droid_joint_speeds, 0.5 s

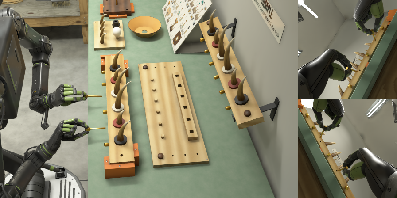R joints 2 45 -77 114 -120 -75 89, 316 -107 30, 100 -1 1, 0 50 86, 5, tips 15 36 124, 23 54 125, 7 58 125, -10 43 57, -22 42 52. L joints 17 39 -96 113 -112 -83 79, 309 67 31, 100 1 0, -1 50 -87, 2, tips 15 -39 123, 23 -52 124, 5 -60 125, -10 -43 56, -22 -42 51. Torso joints 400. Base. Camera 419 -1076 1089, 10 72 -69, 99 -12 2

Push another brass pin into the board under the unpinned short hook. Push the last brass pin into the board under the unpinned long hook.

[0.00, 0.00, 0.00, 0.00, 0.00, 0.00, 0.00, 1.00, -0.002, -0.011, 0.004, 0.002, 0.005, 0.001, 0.000, 0.005, 0.002, 0.000, 0.000, 0.002, 0.000, 0.000, 0.000, 0.02, -0.06, 0.02, -0.05, 0.02, 0.02, 0.01, 1.00, -0.002, 0.014, 0.006, 0.002, -0.005, 0.003, 0.002, -0.003, 0.002, 0.000, 0.000, 0.000, 0.000, 0.000, 0.000, 0.000, 0.000, 0.000, 0.000]
